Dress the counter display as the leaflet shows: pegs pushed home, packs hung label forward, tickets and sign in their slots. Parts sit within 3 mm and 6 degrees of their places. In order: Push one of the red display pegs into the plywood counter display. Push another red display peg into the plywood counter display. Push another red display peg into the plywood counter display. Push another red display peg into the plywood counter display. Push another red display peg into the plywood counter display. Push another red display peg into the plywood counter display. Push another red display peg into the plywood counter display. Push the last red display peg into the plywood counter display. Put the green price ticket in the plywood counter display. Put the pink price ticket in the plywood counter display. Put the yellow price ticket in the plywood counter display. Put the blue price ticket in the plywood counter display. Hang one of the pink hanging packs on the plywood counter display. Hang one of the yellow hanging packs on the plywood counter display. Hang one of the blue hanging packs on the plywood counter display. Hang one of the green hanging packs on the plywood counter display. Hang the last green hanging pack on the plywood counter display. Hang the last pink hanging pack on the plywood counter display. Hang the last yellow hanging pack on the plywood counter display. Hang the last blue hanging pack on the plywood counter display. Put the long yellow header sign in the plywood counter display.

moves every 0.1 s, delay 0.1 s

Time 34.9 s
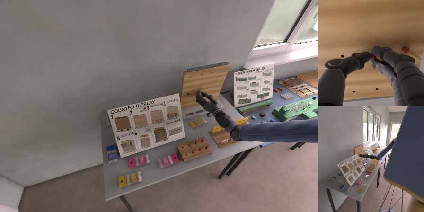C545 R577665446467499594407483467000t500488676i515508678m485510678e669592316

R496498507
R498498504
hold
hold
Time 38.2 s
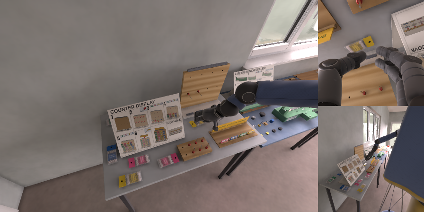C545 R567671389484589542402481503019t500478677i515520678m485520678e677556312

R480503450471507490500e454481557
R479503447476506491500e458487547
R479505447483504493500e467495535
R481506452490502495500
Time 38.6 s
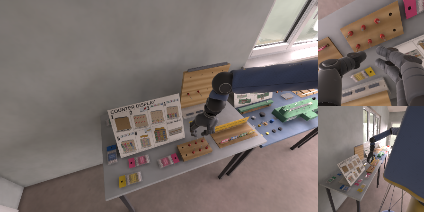C545 R558674363498600505401497517019t500478677i515520678m485520678e657549337

R486508465494501497500
R490509478
R495505489
hold
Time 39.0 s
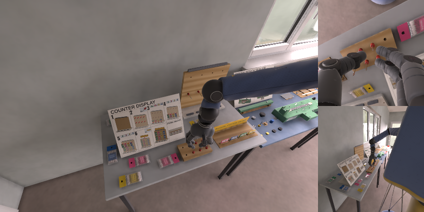C545 R554678353500600500402500518019t500478677i515520678m485520678e652552343

hold
R498513499t500501500
R498527498t500504499i500497499m500498500
R499534498t500502500i500498500e498520502
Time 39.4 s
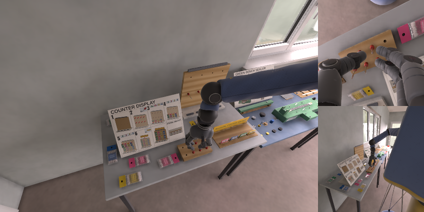C545 R554682353500600500402500518019t500479677i515520678m485520678e652553343

R499532500t500503499i500497499
R499523499t500499500i500499500
R499513498
R499505499
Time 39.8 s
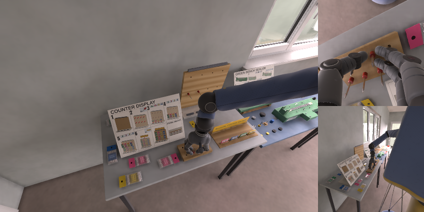C545 R554695352500600500402500518015t500481676i515518678m485518678e649562344

hold
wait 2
Rt500504500i500496500m500496500
hold
Rt500504500i500496500m500496500
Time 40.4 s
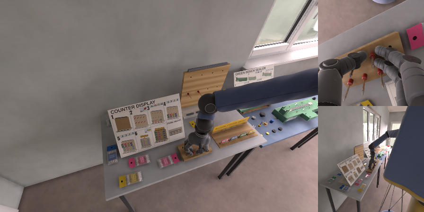C545 R554695352500600500402500518012t500482676i515516678m485517678e649562345

Rt500504500i500496500m500495500
Rt500504500i500496500
Rt500504500i500496500m500495500
Rt500499500i500496500m500501500
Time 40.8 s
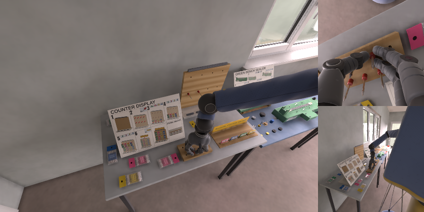C545 R554695352500600500402500518004t500486676i515512678m485512678e649562345

Ri500496500m500501500
Rt500503499i500499500m500498499
Ri500500499m500497499
R499492499
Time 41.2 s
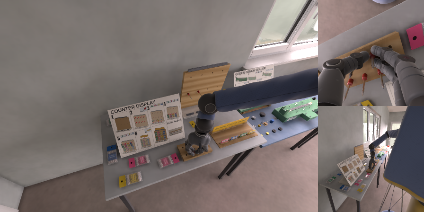C545 R554695352500600500402500518002t500486676i515509678m485512678e649562345

R499481499i500499499m500497499
R500472499503499501500i500499500
R501467500508498503500e519483482
R506464505513497504500
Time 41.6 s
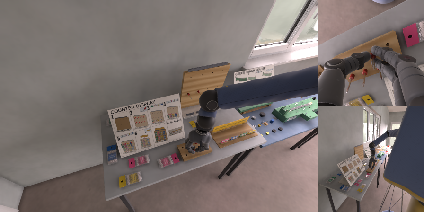C545 R554687353499600503401498517000t500487676i515509677m485512678e654557341

R511462513517496505500
R517465522520496506500
R521470530521496506500e549497441
R523476536521496505500e545501436
